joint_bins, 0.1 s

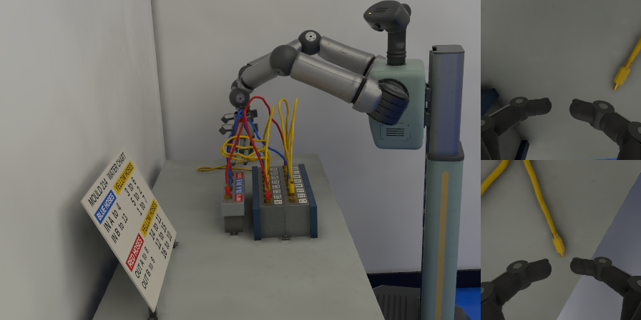R joints 118 6 -141 69 -61 41 -160, 648 -168 86, -3 -10 -99, 62 -78 5, 18, tips 0 -19 129, 23 103 129, 0 17 131, -23 102 129. L joints 117 2 -128 74 -67 40 -114, 582 53 85, -11 5 -99, -5 -100 -5, 17, tips 0 18 129, 23 -102 129, 0 -17 131, -23 -102 130. Torso joints 622. Base. Camera 8 2042 726, 28 -91 -30, -96 -28 -5

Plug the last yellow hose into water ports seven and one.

124 127 128 127 130 125 130 36 128 128 128 128 128 128 128 128 128 128 128 128 128 128 128 128 128 128 128 35 128 128 128 128 128 128 128 128 128 128 128 128 128 128 128 128
